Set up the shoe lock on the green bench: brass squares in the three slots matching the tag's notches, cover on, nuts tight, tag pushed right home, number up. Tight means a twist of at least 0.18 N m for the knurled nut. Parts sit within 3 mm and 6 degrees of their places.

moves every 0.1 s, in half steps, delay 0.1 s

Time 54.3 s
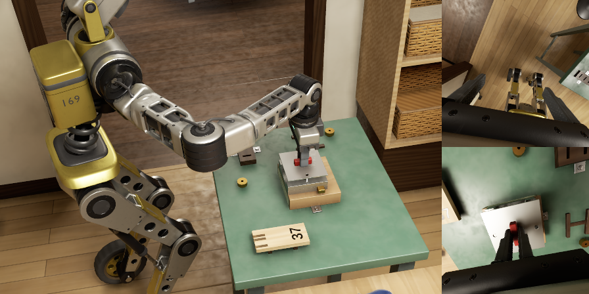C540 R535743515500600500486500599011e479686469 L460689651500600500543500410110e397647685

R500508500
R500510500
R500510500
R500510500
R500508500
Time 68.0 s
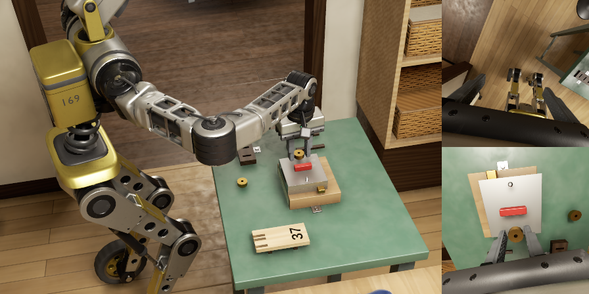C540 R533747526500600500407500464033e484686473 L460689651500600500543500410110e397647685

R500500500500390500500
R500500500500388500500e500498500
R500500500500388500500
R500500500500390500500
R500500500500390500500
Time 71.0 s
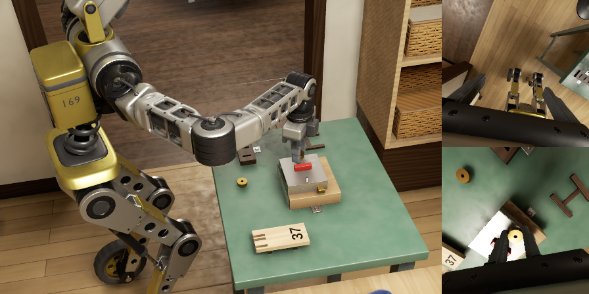C540 R533747525500600500554500584026e484686473 L460689651500600500543500410110e397647685

R503500500500610500500
R503500500500612500500
R501500499500612500500
R501500499500612500500
R501500499500604500500e501496501
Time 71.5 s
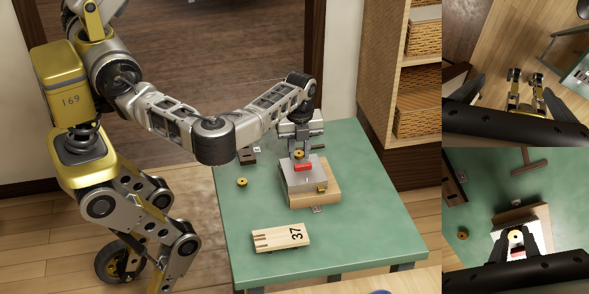C540 R533747526500600500600500498026e484686473 L460689651500600500543500410110e397647685

R501500499500566500500
hold
hold
hold
R500500500500454500510
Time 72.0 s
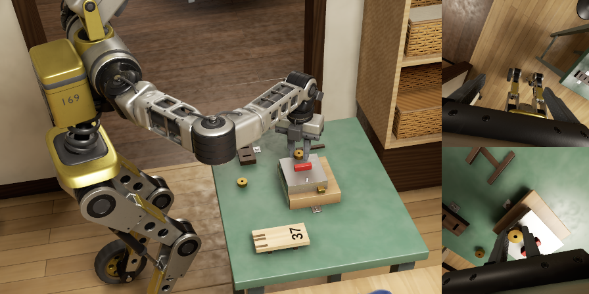C540 R533747526500600500591500459026e484686473 L460689651500600500543500410110e397646685

R500500500500408500507
R500500500500390500500
R500498500500390500500
R500500500500390500500e499492501
R500500500500390500500
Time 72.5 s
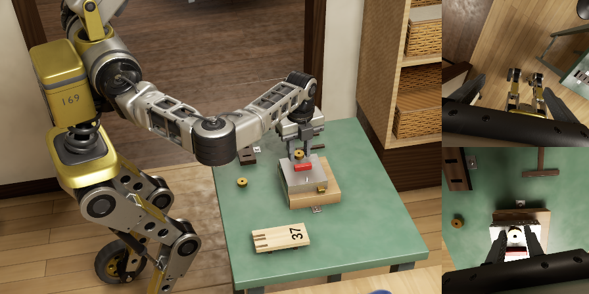C540 R533747525500600500591500541033e484686473 L460689651500600500543500410110e397646685

R500498500499388499500
R500500500500388500500
R500502500500390500500
R500500500500390500500
R499500499500388500500
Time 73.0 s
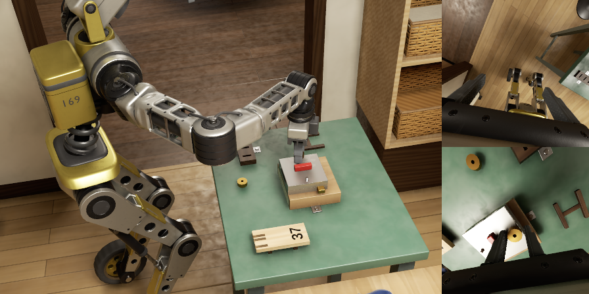C540 R533747526500600500512500599033e484686473 L460689651500600500543500410110e397647685

R500500500500388500500e500496500
R500500500500390500500
R501500501500390500500
R500500500500390500500
R500500500500388500500
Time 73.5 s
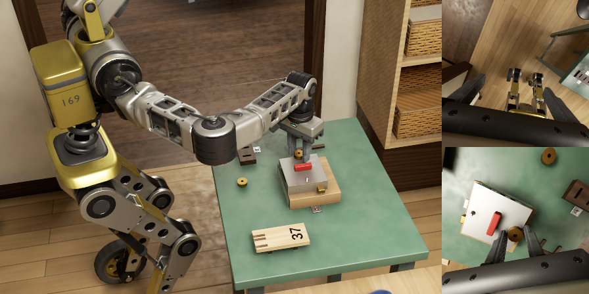C540 R533747525500600500421500562033e485686473 L460689651500600500543500410110e398647685

R500500500500388500500e499498499
R500500500500390500500
R500500500500390500500
R499500499500390500500
R500500500500390500500e499494501
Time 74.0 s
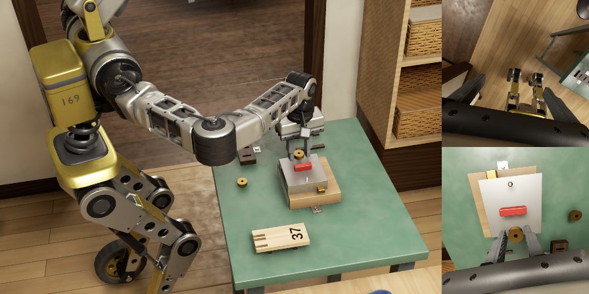C540 R533747525500600500407500464033e484687473 L460689651500600500543500410110e397647685

R500500500500388500500
R501498501500388500500
R500500500499390501500
R501500499500390500500
R500500500500390500500
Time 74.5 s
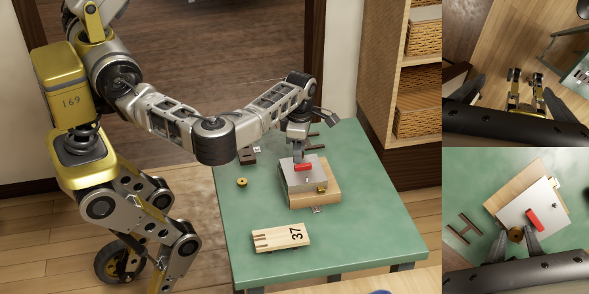C540 R533747526500600500482500402033e484686473 L460689651500600500543500410110e397647685

R500500500500390500500
R500500500500404500467e501494501
R500500500500480500500
R500500500500562500500
R500500500500602500500
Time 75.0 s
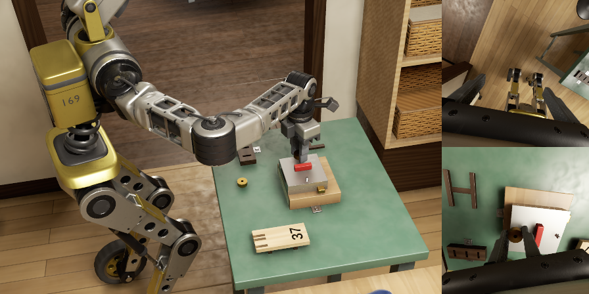C540 R533747525500600500539500408025e484686473 L460689651500600500543500410110e398647685

R500500500500610500500
R500500500500612500500
R500500500500612500500e501498501
R499500501500610500500
R499500501500610500500
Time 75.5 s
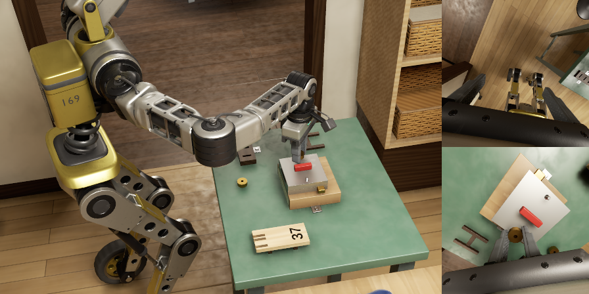C540 R533747525500600500442500419025e484687473 L460689651500600500543500410110e397647685

R500500503500612500500
R500500503500612500500e501496501
R500500503500610500500
R501500501500610500500
R501500501500610500500
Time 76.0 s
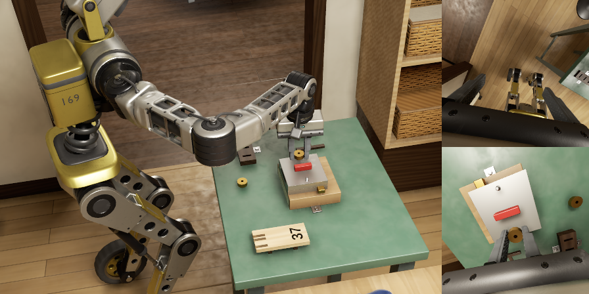C540 R533747525500600500400500508025e484686473 L460689651500600500543500410110e397646685

R501500501501612499500e499492501
R503500503501612499500
R503500503500610500500
R503500503500610500500
R503500503500612500500
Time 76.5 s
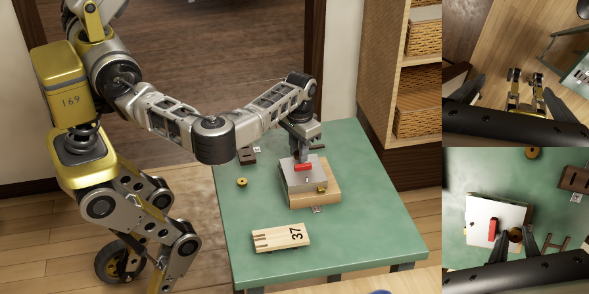C540 R533747525499600500455500589025e484686473 L460689651500600500543500410110e397647685

R503500500501612499500
R503500500500610497500
R503500500499610499500e501498501
R503500500500612500500
R503500500500612500500
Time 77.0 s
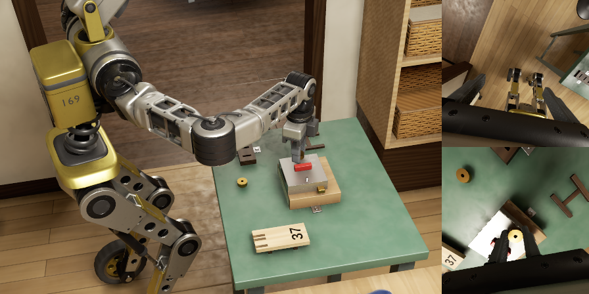C540 R533747525500600500553500585025e484686473 L460689651500600500543500410110e397647685

R503500500500612500500e501496501
R503500500500610500500
R503500500500610500500
R501500499500612500500
R501500499500604500500
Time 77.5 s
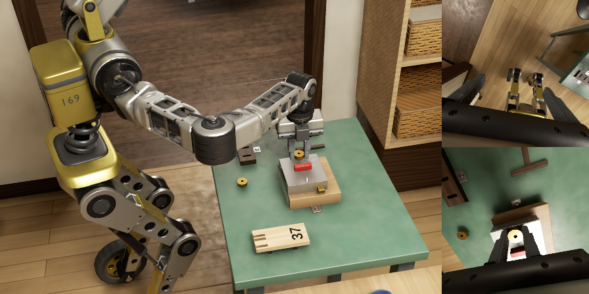C540 R533747526500600500600500498025e484686473 L460689651500600500543500410110e397647685

R501500499500566500500
hold
hold
hold
R500500500500454500510e500490503
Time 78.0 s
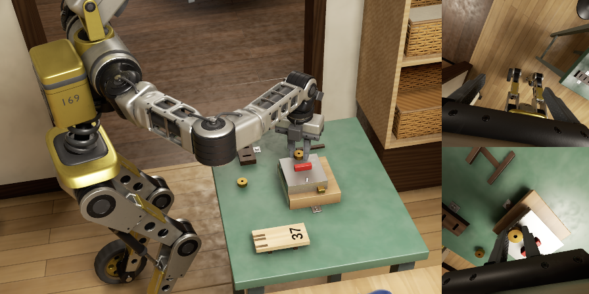C540 R533747526500600500591500460025e484686473 L460689651500600500543500410110e397647685

R500500500500410500507
R500498500500390500500
R500500500500390500500
R500502500500390500500
R500500500500388500500
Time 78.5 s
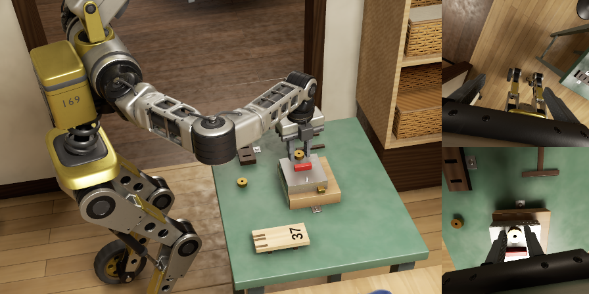C540 R533747526500600500591500541032e484686473 L460689651500600500543500410110e397647685

R500500500499388499500
R500500500499390499500e500496500
R500500500500390500500
R500500500500388500500
R500500500500388500500
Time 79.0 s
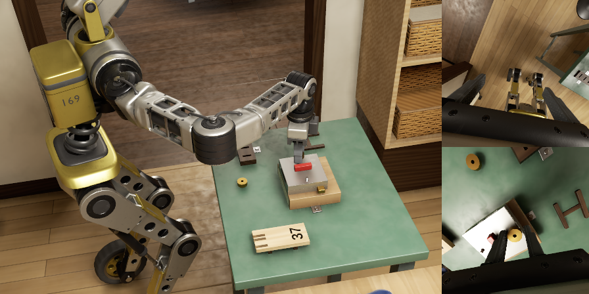C540 R533747526500600500512500599032e484686473 L460689651500600500543500410110e397647685

R500500500500390500500
R500500500500390500500e500498500
R500500500500390500500
R500500500500388500500
R500500500500388500500
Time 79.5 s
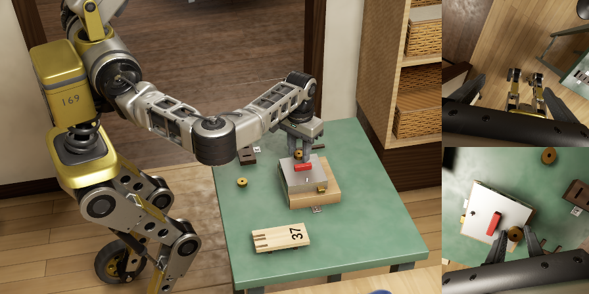C540 R533747526500600500421500562032e484686473 L460689651500600500543500410110e398647685

R500500500500390500500e501498501
R500500500500390500500
R500500500500390500500
R500500500500390500500
R500500500500388500500
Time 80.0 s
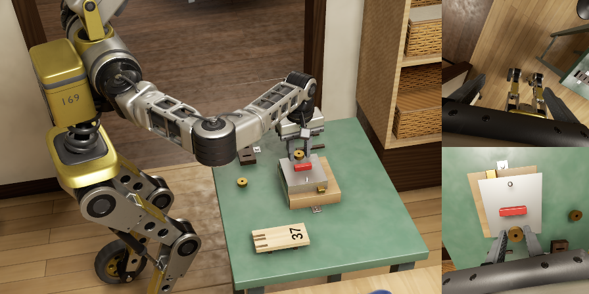C540 R533747526500600500407500464032e484687473 L460689651500600500543500410110e397646685

R500500500500388500500e500492503
R500500500500390500500
R500498500500390500500
R499500499499390501500
R501500499500390500500
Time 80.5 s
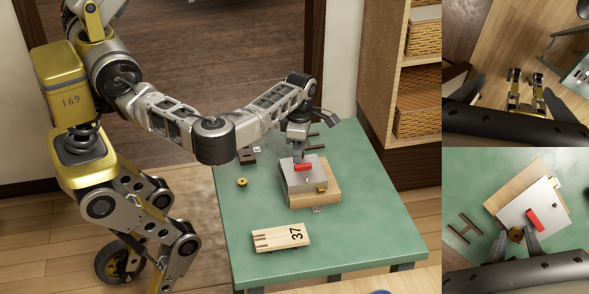C540 R533747526500600500482500402032e484686473 L460689651500600500543500410110e397647685

R500500500500388500500
R500500500500404500467
R500500500500480500500
R500500500500562500500e501496501
R500500500500602500500
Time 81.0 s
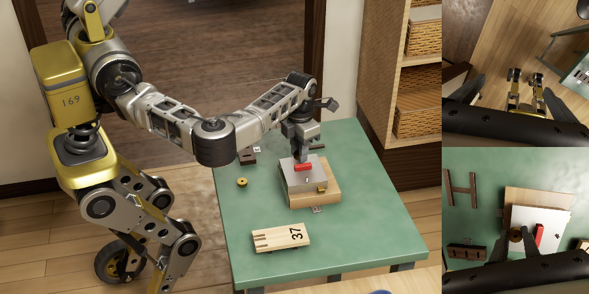C540 R533747525500600500539500408025e484687473 L460689651500600500543500410110e397647685

R500500500500610500500
R500500500500612500500
R500500500500612500500e500492503
R500500500500612500500
R500500500500612500500
